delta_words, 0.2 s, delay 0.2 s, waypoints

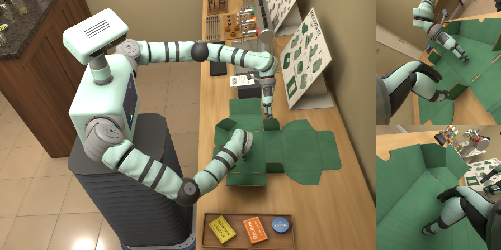R 46 1102 896, 1 100 1, 29 -1 96, 73, tips 11 -3 104, 18 82 106, 2 83 104. L 157 1003 1003, 9 100 -2, 11 1 99, 31, tips 13 -18 104, 17 -61 106, 4 -61 106. Base. Camera 1116, -13 71 70, 98 18 0

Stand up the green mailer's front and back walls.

R left 2 down 11 near 2 tipaway 0 close 1t502501500i500499500m502499501 L right 17 down 2 near 2 tipright 1 open 1t500500500i500500500m500500499 B500500500
